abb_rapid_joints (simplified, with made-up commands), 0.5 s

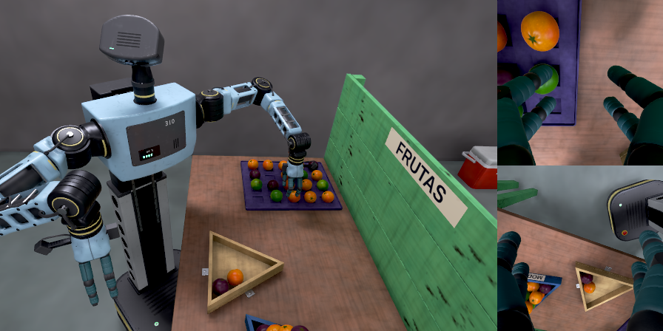R joints 65 69 -42 116 93 -115 -119, 402 -317 324, 0 0 -100, -96 29 0, 112, tips 19 -66 131, 19 66 131, -19 66 131, -19 -66 131. L joints 94 100 -111 117 -98 72 -18, 345 444 125, 3 -2 -100, 81 -59 4, 53, tips 19 34 131, 19 -35 131, -19 -35 131, -19 34 131. Torso joints 754. Base. Camera 891 -398 928, -56 59 -58, 68 73 8
T_ROB_R: MoveAbsJ [64.7,69.3,-41.7,116.2,92.7,-115.4,-119.2], v10, fine, tool0;
T_ROB_R: g_MoveTo 111.7;
T_ROB_R: Set_thumb [18.6,-65.9,131.2];
T_ROB_R: Set_index [18.6,65.7,131.2];
T_ROB_R: Set_middle [-18.6,65.7,131.2];
T_ROB_R: Set_ring [-18.6,-65.7,131.2];
T_ROB_L: MoveAbsJ [93.9,100.0,-111.4,116.5,-98.4,72.5,-18.3], v10, fine, tool0;
T_ROB_L: g_MoveTo 52.8;
T_ROB_L: Set_thumb [18.9,34.2,130.9];
T_ROB_L: Set_index [18.6,-34.8,131.2];
T_ROB_L: Set_middle [-18.6,-34.5,130.7];
T_ROB_L: Set_ring [-18.6,34.2,130.9];
Set_torso [754.0];
Set_base [0.0,0.0,0.0];

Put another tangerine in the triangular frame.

T_ROB_R: MoveAbsJ [64.7,69.3,-41.8,116.2,92.6,-115.5,-119.2], v10, fine, tool0;
T_ROB_L: MoveAbsJ [91.5,99.9,-116.3,103.5,-96.4,66.2,-32.7], v200, fine, tool0;
T_ROB_L: g_MoveTo 53.3;
T_ROB_L: Set_index [18.6,-35.1,131.2];
T_ROB_L: Set_middle [-18.6,-34.8,130.8];
T_ROB_L: Set_ring [-18.6,34.5,131.0];
Set_base [-0.1,0.0,0.0];
